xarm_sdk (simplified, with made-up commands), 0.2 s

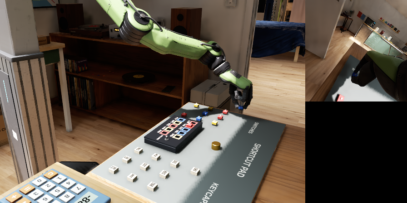R 418 -652 62, 6 -13 -99, 20 -97 14, 3, tips 15 33 124, 16 60 125, 7 44 69, -10 40 61. Base. Camera -452 -1083 445, 65 66 -37, 72 -70 0
arm.set_servo_cartesian([418.3, -652.0, 62.4, 172.1, -1.9, 11.8])
arm.set_gripper_position(31)
arm.move_thumb(15.0, 33.3, 124.1)
arm.move_index(15.6, 59.6, 125.1)
arm.move_middle(6.8, 44.0, 68.7)
arm.move_ring(-9.7, 40.4, 60.6)
base.move(0.0, 0.0, 0.0)

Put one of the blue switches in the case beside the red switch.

arm.set_servo_cartesian([385.4, -644.1, 76.5, 169.4, -2.0, 11.6])
arm.set_gripper_position(5)
arm.move_thumb(15.9, 40.9, 122.1)
arm.move_index(16.6, 52.6, 123.1)
arm.move_middle(6.8, 44.0, 66.2)
arm.move_ring(-9.7, 40.9, 58.5)
